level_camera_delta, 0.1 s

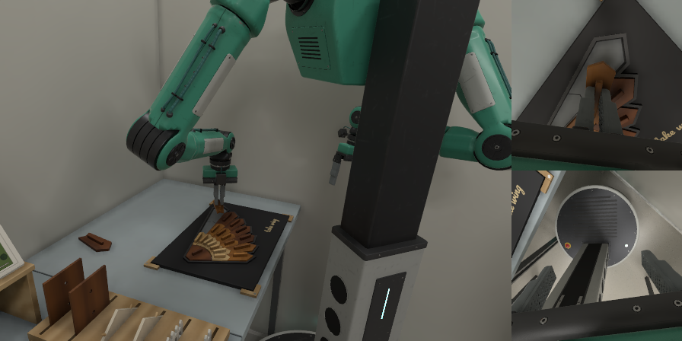R 321 382 996, -13 99 -8, 86 16 48, 110. L -93 488 1014, 0 100 0, 98 0 21, 7. Base. Camera 561, 2 34 94, 100 -7 0

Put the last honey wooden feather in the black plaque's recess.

R500500500 L483505455500535499499 B500500500
